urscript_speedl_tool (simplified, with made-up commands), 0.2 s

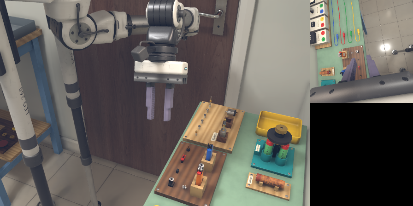R 8 432 578, -5 88 -47, -94 12 32, 28. Camera 606, 0 57 82, 100 0 0

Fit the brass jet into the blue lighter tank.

speedl(in_tool([-0.148, -0.056, 0.032, 0.19, 0.30, -0.63]), a=5)
rq_move(190)
